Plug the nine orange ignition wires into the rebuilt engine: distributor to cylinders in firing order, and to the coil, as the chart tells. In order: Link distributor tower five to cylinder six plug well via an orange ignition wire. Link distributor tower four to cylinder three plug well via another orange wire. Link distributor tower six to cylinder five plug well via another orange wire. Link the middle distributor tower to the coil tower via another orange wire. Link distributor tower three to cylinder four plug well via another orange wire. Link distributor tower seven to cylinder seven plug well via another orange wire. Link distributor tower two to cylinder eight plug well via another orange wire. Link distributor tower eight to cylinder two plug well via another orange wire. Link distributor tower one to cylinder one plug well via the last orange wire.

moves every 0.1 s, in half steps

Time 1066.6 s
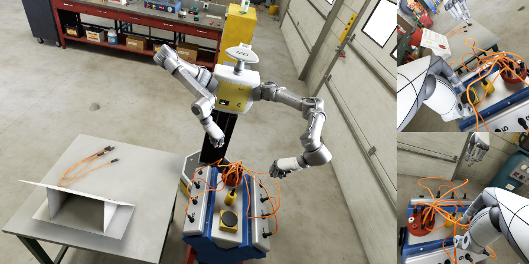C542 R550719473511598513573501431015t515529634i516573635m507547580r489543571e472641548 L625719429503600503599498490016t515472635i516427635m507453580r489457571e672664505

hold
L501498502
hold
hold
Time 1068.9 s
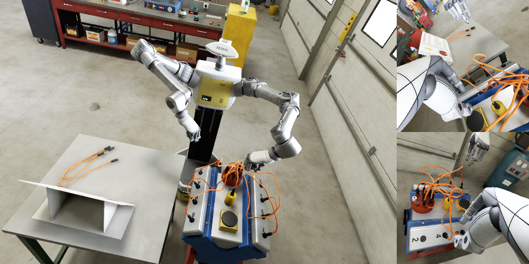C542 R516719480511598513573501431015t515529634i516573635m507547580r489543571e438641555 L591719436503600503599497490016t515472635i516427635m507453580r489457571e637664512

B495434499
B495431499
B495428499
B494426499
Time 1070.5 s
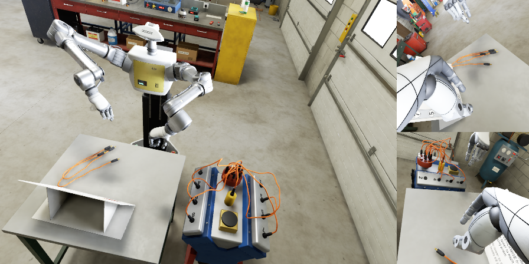C542 R400719504512598513572501431015t515529634i516573635m507547580r489543571e323641579 L474718459504600503599497488016t515472635i516427635m507453580r489457571e523664534

B497456499
B497462500
B497468500
B498475500
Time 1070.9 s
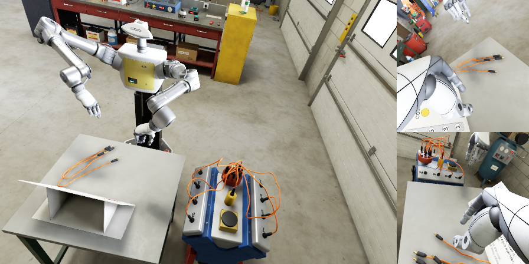C542 R384719507512598513572501430015t515529634i516573635m507547580r489543571e307641583 L457719462504600503599497488016t515472635i516427635m507453580r489457571e506664537

B499481500
B499488500
hold
hold
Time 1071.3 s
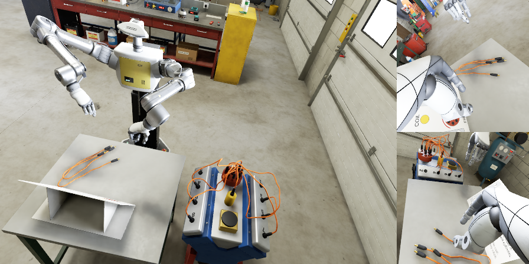C542 R378719508512598513572501430015t515529634i516573635m507547580r489543571e302641584 L452719463504600503599497488016t515472635i516427635m507453580r489457571e501664538

hold
hold
hold
hold
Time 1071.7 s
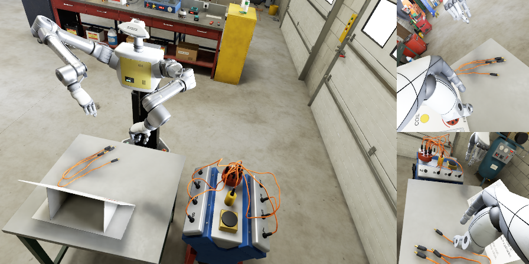C542 R379719508511598513572501430015t515529634i516573635m507547580r489543571e302641584 L453719463503600503599497488016t515472635i516427635m507453580r489457571e501664538

R499512502
R499530504
R501556504
R501578502e511522470
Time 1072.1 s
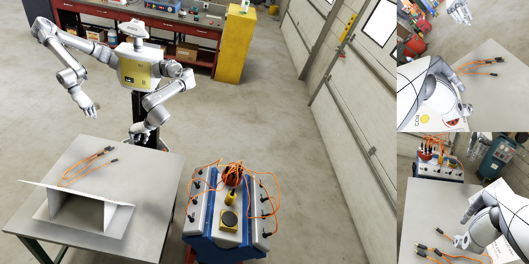C542 R379725508511598513572501430015t515529634i516573635m507547580r489543571e302643582 L453719463503600503599497488016t515472635i516427635m507453580r489457571e501664538

R499594502e515526463
R497596503e519526460
R497598505e524526459
R499598504e534526454
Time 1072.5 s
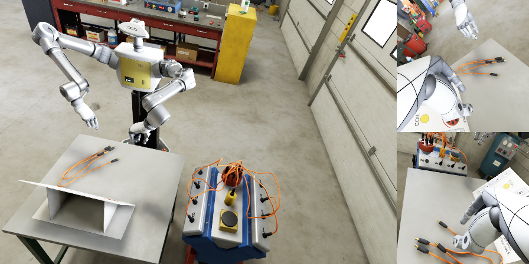C542 R378745508511598514572501430015t515529634i516573635m507547580r489543571e306647575 L453719463503600503599497488016t515472635i516427635m507453580r489457571e501664538

R499598504e545524449
R499598502e558522446
R499600502e567524441
R499598502e571536440
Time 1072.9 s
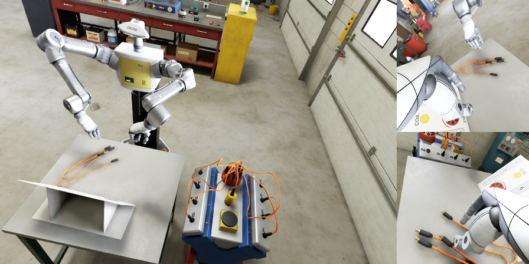C542 R378766508512598514572501431015t515529634i516573635m507547580r489543571e318651565 L453719463503600503599497488016t515472635i516427635m507453580r489457571e501664538

R499594502498500501500e558544446
R497586505e538556455
R497566505
R499544502
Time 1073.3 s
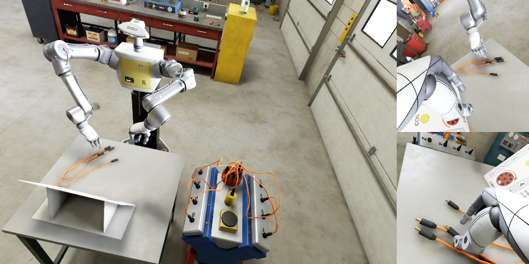C542 R378784508512598514572501431015t515529634i516573635m507547580r489543571e327660556 L453719463503600503599497488016t515472635i516427635m507453580r489457571e501664538

R499520502
hold
hold
hold
